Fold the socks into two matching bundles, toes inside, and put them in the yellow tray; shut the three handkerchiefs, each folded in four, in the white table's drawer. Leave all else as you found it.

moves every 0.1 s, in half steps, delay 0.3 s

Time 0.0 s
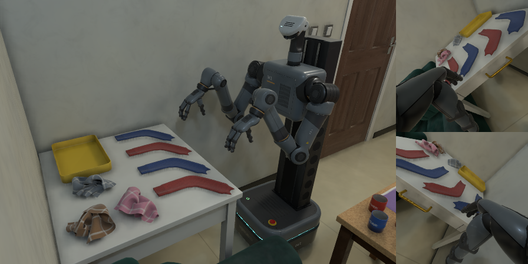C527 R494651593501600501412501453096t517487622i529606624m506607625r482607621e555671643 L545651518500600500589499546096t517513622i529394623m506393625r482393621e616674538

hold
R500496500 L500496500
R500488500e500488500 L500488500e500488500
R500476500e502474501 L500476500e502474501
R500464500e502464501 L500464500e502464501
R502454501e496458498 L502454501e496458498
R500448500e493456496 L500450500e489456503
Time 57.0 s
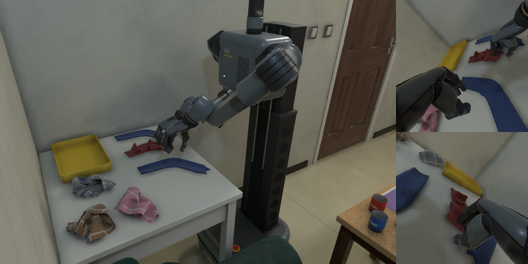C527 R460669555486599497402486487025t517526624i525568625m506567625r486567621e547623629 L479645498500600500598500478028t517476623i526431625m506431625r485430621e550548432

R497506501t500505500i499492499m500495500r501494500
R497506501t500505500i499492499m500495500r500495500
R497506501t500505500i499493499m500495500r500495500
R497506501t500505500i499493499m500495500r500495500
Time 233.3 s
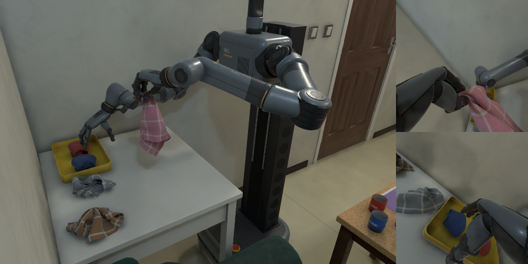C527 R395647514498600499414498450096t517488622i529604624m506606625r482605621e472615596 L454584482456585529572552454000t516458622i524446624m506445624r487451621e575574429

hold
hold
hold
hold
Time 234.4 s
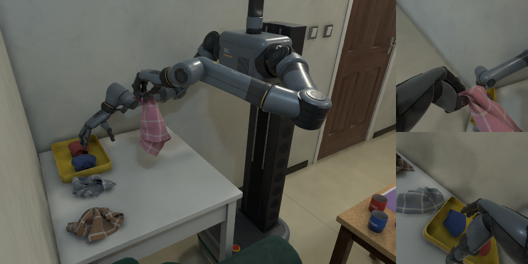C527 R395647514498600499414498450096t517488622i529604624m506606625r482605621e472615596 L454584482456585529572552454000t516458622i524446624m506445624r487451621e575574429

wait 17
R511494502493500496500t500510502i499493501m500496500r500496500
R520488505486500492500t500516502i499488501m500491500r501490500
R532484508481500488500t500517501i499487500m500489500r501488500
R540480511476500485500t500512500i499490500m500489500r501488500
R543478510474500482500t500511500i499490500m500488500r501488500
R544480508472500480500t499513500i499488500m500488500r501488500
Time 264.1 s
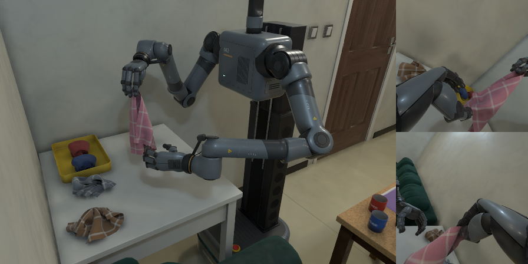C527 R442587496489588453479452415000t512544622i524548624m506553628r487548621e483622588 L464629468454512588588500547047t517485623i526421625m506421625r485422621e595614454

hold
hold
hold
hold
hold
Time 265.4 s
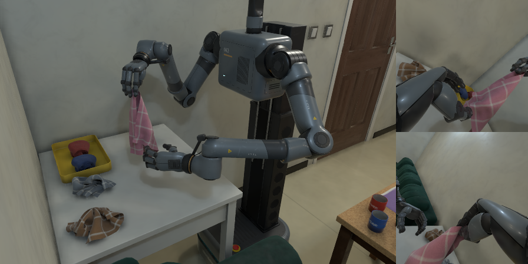C527 R442587496489588453479452415000t512544622i524548624m506553628r487548621e483622588 L464629468454512588588500547047t517485623i526421625m506421625r485422621e595614454

L473526514m500505500
L473526514t500495500i500505500m500505500r500505500
L475526513t500496500i500504500m500504500r500504500
L478524512501500498500t500496500
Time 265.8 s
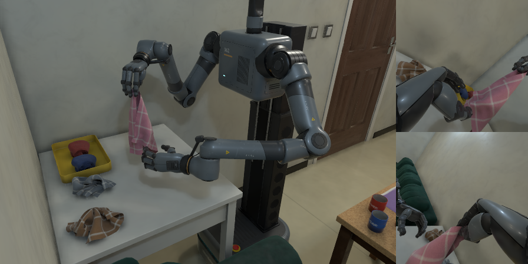C527 R442587496489588453479452415000t512544622i524548624m506553628r487548621e483622588 L462631469454512588588501547044t517484623i526423625m506423625r485423621e592615454

L488514509t500492499i500505499m500503499
Lt500499500i500501500m500501500
L500500500
hold
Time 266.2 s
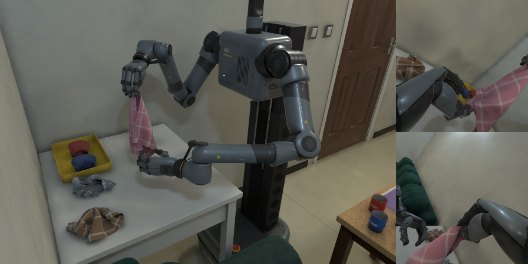C527 R442587496489588453479452415000t512544622i524548624m506553628r487548621e483622588 L456637472454512588589500546032t517478623i526429625m506429625r485429621e586618457

hold
R500500500500494500500
R500500500500486500500
R497500501500480500500
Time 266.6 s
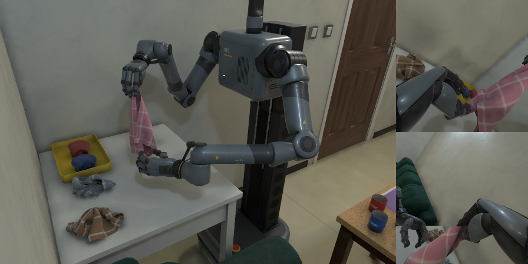C527 R442587496489588453479452415000t512544622i524548624m506553628r487548621e483622588 L456637472454512588589500546031t517477623i526430625m506430625r485429621e586618457

R497500501500474500500
R497500501500470500500
R498500499500470500500
R498500499500470500500
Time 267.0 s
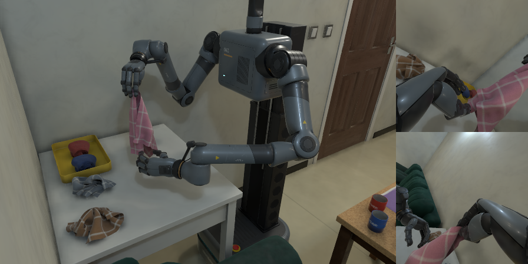C527 R442587496496588452492452413000t512544622i524547624m506553628r487548621e480621588 L456637472454512588589500546031t517477623i526430625m506430625r485429621e586618457

R497500501500470500500
R497500501500470500500
R498500499500470500500
R497500498500470500500
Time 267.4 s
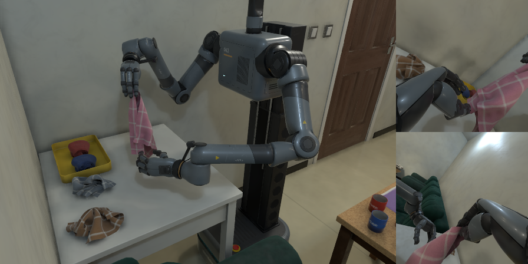C527 R441587496507588452512452413000t511544622i523547624m506553628r487548621e475617587 L456637472454512588589500547031t517477623i526430625m506430625r485429621e586618457

R497500498500472500500e482478480
R497500501500472500500
R500498500500472500500
R500498500500476500500
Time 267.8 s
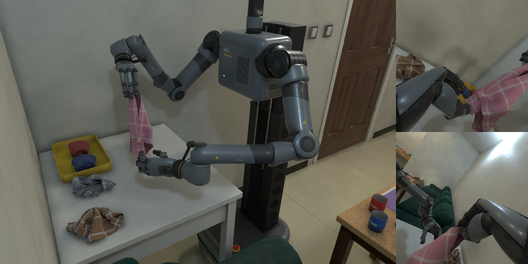C527 R441587495516588455529452417000t511544622i523546623m506554628r487548621e472613585 L456637472454512588589500547031t517477623i526430625m506430625r485429621e586618457

R498500499500484500500
R498500499500492500500t511533482
hold
hold
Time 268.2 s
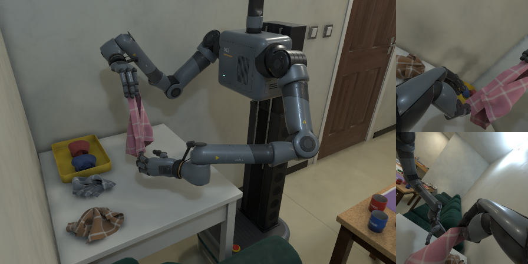C527 R441587496525588458546452425000t510545622i523546623m506554628r487548621e467608581 L456637472454512588589500547031t517477623i526430625m506430625r485429621e586618457

hold
hold
hold
hold
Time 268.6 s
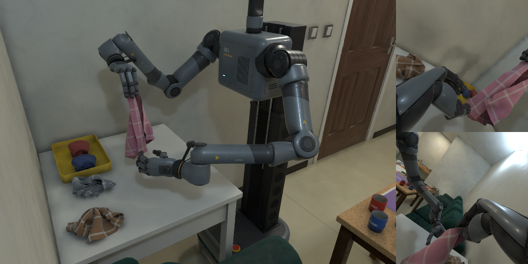C527 R441587496525587459546452426000t510545622i523546623m506554628r487548621e467607581 L456637473454512588589500546031t517477623i526430625m506430625r485429621e586618457

hold
hold
L498492503500506500500t500496500i500505500m500505500r500504500
L494484506500510500500r500505500
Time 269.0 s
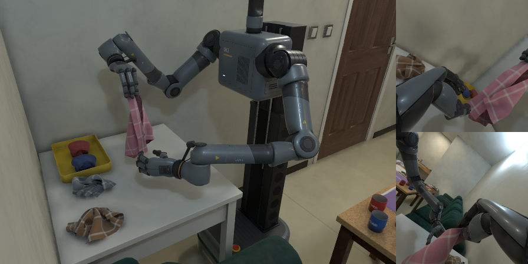C527 R441587495525588459546452426000t510545622i523545623m506555628r487548621e467607581 L456637472454512588589500546031t517477623i526430625m506430625r485429621e586618457

L490476508502514501500t500496500
R499500502 L488472512503520502500t500497499i500502499
L486470515503524502500t501489497i499506498m500503498
L484476518503526502500t499500500i500501500m500501500
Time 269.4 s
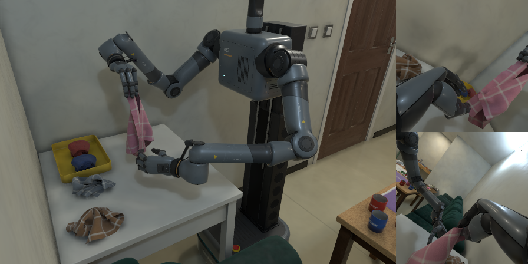C527 R441587495525587459546452426000t509546621i523544623m506555628r487548621e467607581 L455635473458512590591500542024t517474623i525434625m506434625r486433621e584618456

L484484523503524502500t500495499i500504499m500502499
L485490528502520501500t501490497i500506498m500503499
L490498531500512500500t500503501i500497500m500499500
L493502534i500495502
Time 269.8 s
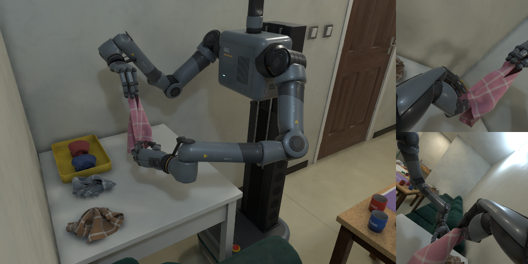C527 R441587496525588459546452426000t509546621i523544622m506555628r487548621e467608581 L452629478477508597597500523016t517469622i525437624m506436624r486434621e573616455

L495502535t499509503
L495502535500500500500i500498501
L495502527e498502499
L496502521
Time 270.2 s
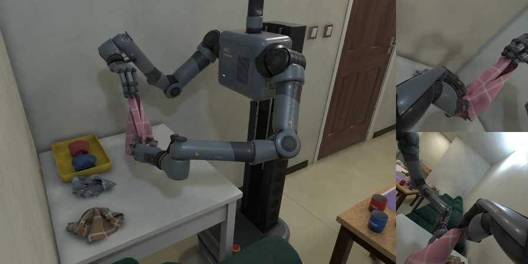C527 R441587496525588459546452426000t509546621i523543622m506556628r487548621e467608581 L450629484483507598598500517018t517470623i525435624m506436624r486434621e570617455

L498500511
hold
hold
hold
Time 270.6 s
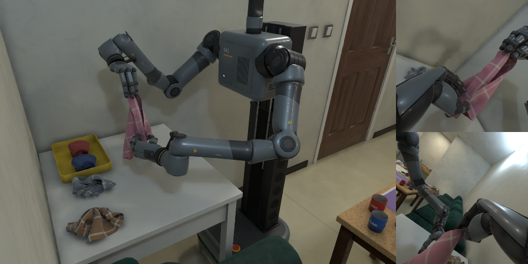C527 R441587496525587459546452426000t509546621i523543622m506556628r487548621e467608581 L449629490483507598598500517021t517472624i525435625m506435624r486434621e570618456

hold
hold
hold
hold
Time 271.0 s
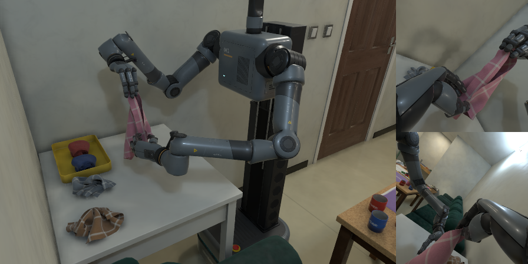C527 R441587496525588459546452426000t509546621i523543622m506556628r487548621e467608581 L450629490483507598598500517021t517472624i525435625m506435624r486434621e570618456

Ri499483491
hold
hold
hold
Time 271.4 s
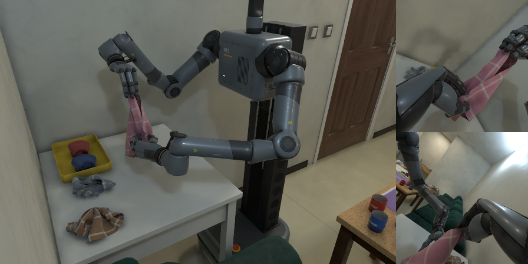C527 R441587496525588459546452426000t509546621i523543622m506556628r487548621e467608581 L450629490483507598598500518021t517472624i525435625m506435624r486434621e570618456

hold
Rt513531483
hold
hold
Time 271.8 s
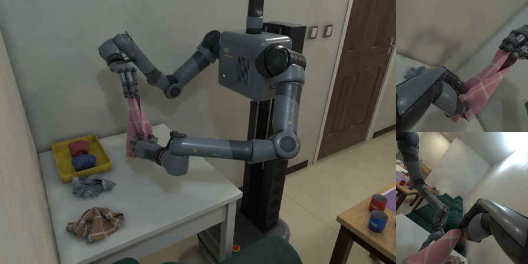C527 R441587496525588459546452426000t508546621i523543622m506556629r487548621e467608581 L450629490483507598598500517021t517472624i525435625m506435624r486434621e570618456

hold
hold
hold
hold
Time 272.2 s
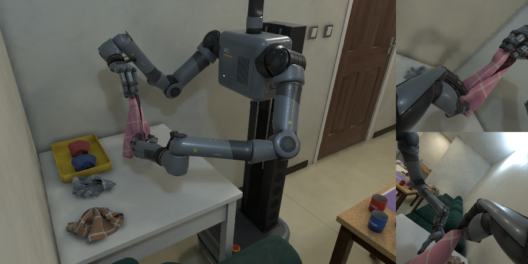C527 R441587496525587459546452426000t508547621i523542622m506556629r487548621e467608581 L450629490483507598598500517021t517472624i525435625m506435624r486434621e570618456

hold
hold
hold
hold
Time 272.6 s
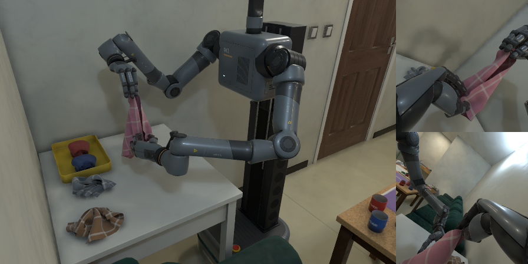C527 R441587496525587459546452426000t508547621i523542622m506556628r487548621e467608581 L450629490483507598598500517021t517472624i525435625m506435624r486434621e570618456

hold
hold
hold
hold
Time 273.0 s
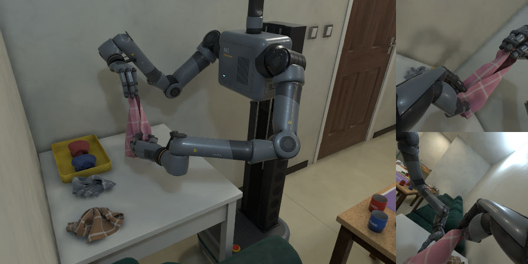C527 R441587496525587459546452426000t508547621i523542622m506556628r487548621e467608581 L450629490483507598598500517021t517472624i525435625m506435624r486434621e570618456

hold
hold
hold
hold
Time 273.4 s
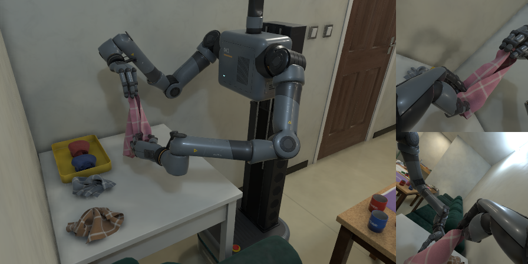C527 R441587496525587459546452426000t508547621i523542622m506556628r487548621e467608581 L450629490483507598598500517021t517472624i525435625m506435624r486434621e570618456

hold
hold
hold
hold
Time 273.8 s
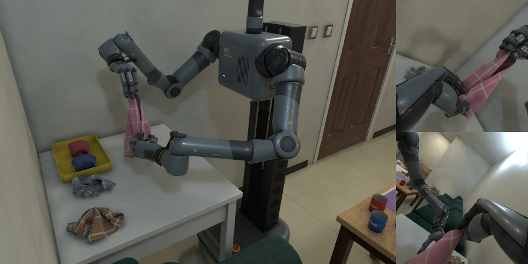C527 R441587496525588459546452426000t508547621i523542622m506556628r487548621e467608581 L450629490483507598598500517021t517472624i525435625m506435624r486434621e570618456

hold
hold
hold
hold
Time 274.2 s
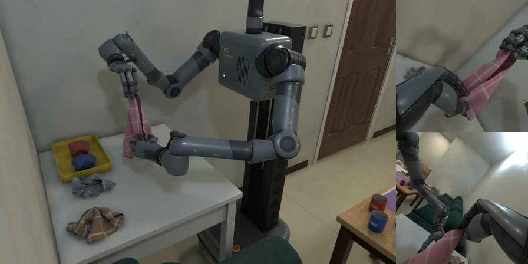C527 R441587496525588459546452426000t508547621i523542622m506556628r487548621e467608581 L450629490483507598598500518021t517472624i525435625m506435624r486434621e570618456

hold
hold
hold
hold
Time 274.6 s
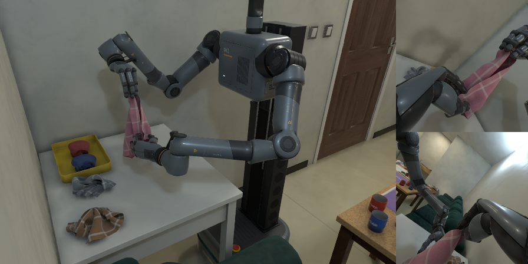C527 R441587496525588459546452426000t508547621i523542622m506556628r487548621e467608581 L450629490483507598598500517021t517472624i525435625m506435624r486434621e570618456

hold
hold
hold
hold
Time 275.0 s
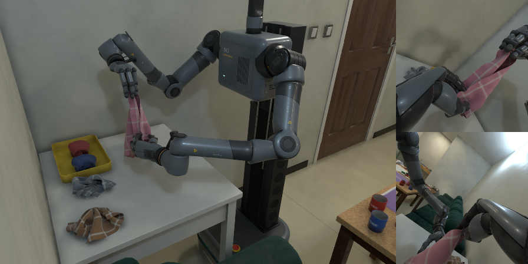C527 R441587496525587459546452426000t508547621i523542622m506556628r487548621e467608581 L450629490483507598598500517021t517472624i525435625m506435624r486434621e570618456

hold
L506500501t500498500i500501500r500501500
L512500503t500496499r501506500
L514500504t501487496i499507498m500502499
L513500506t500499500i500501500m500500501r500502500
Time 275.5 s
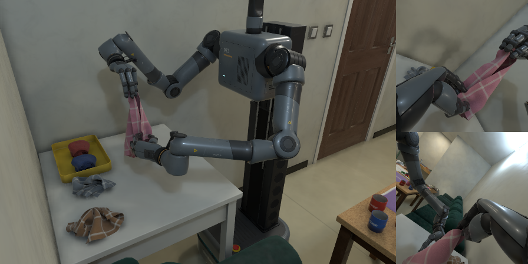C527 R441587496525587459546452426000t508547621i523542622m506556628r487548621e467608581 L450629490483507598598500517021t517472624i525435625m506435624r486434621e570618456

L508502510t501491498i500505499m500502500r500502500
L503502511t502485495i499508497m500504499
L500500507t500503501i500499500m500502500r500499500
hold
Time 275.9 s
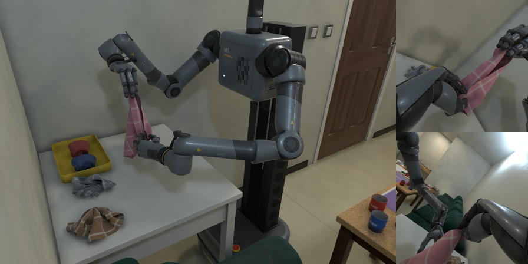C527 R441587496525587459546452426000t508547621i523542622m506556628r487548621e467608581 L452629491482507598598500518011t517465622i525439624m506436624r486439621e572618456

Lt499513504i500495502
Lt499506501
hold
hold
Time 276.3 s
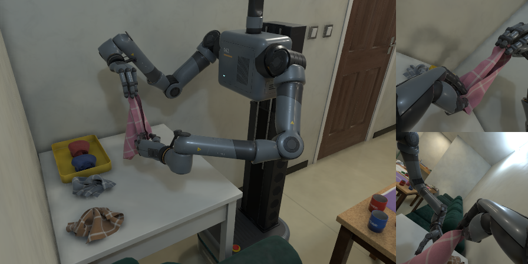C527 R441587496525587459546452426000t508547621i523542622m506556628r487548621e467608581 L453629492483507598598500517013t517467623i525438624m506438624r486438621e573618456

hold
hold
hold
hold
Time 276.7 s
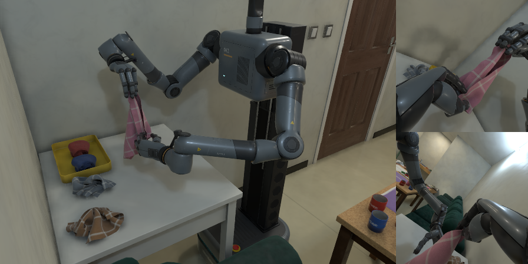C527 R441587496525587459546452426000t508547621i523542622m506556628r487548621e467608581 L453629492483507598598500517015t517469623i525437625m506438624r486438621e573618456

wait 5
L500500507
L500500512
L500500512
L499500509
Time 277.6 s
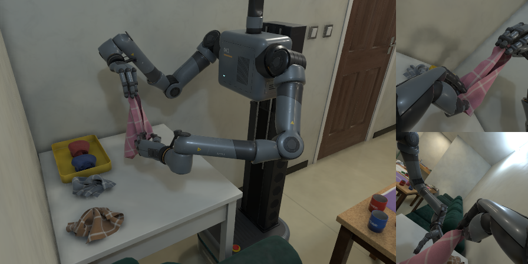C527 R441587496525588459546452426000t508547621i523542622m506556628r487548621e467608581 L453629492483507598598500517015t517469623i525437625m506438624r486438621e573618456

L500502507
hold
hold
hold
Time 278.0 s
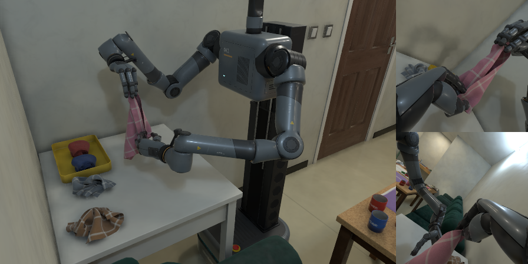C527 R441587496525587459546452426000t508547621i523542622m506556628r487548621e467608581 L452629495482507598598500518015t517469623i525437625m506438624r486438621e573619457

hold
hold
hold
Lt500496500i500505500m500505500r500505500
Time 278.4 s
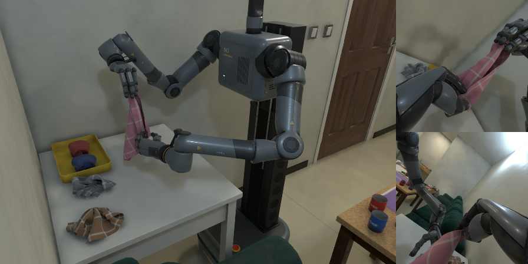C527 R441587496525588459546452426000t508547621i523542622m506556628r487548621e467608581 L452630495483507598598500518015t517469623i525437625m506438624r486438621e573619457

hold
Lt500496500i499505500m500505500r500505500
Lt500496500i499506500m500505500r500505500
Li499505500m500505500r500505500
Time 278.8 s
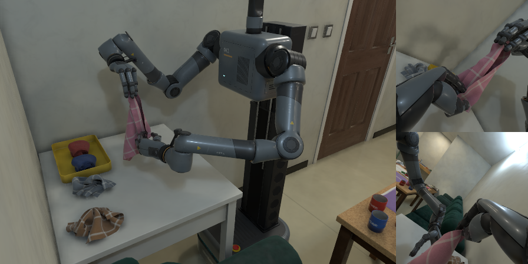C527 R441587496525588459546452426000t508547621i523542622m506556628r487548621e467608581 L452630495483507598598500517012t517468623i525439625m506440625r486440621e573619457

Lt500497500i499506500m500505500r500505500
Lt500496500i499506499m500505500r501506500
Li499506499m500505500r500506500
Lt500496500m500505500
